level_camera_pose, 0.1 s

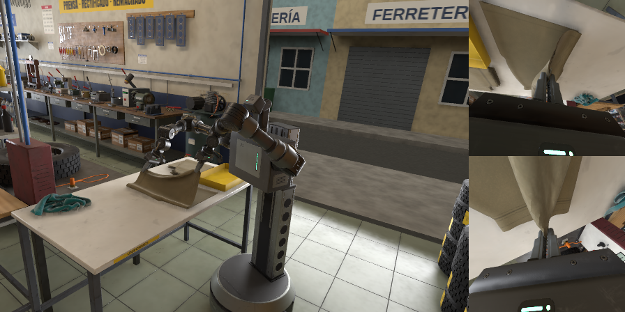R -531 667 1745, -55 82 -14, -35 -38 -86, 5. L -169 560 1522, -41 90 15, -51 -9 -86, 4. Base. Camera 757, 2 29 96, 100 -7 0
R367667686445582486465462414005 L458640630459590515449491414004 B500500500

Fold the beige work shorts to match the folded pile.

R364667683445582485466461414002 L455640628459590514450491414006 B488500497
